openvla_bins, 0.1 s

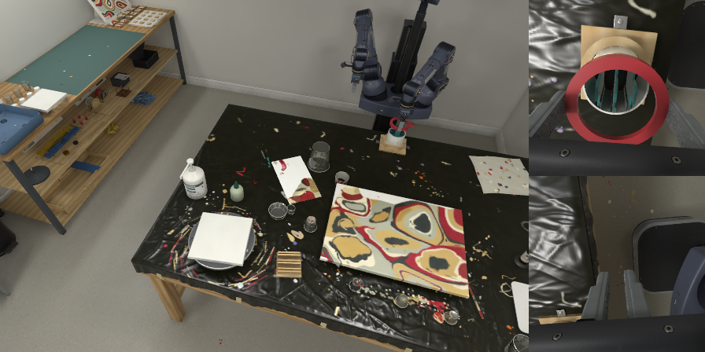R 538 -523 2131, 1 68 73, 29 -70 65, 16. L 764 -298 1995, 1 68 74, 28 -71 65, 105. Base. Camera 1441, -1 -68 -74

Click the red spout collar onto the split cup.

128 128 128 128 128 128 36 128 133 133 128 128 128 221 128 128 128
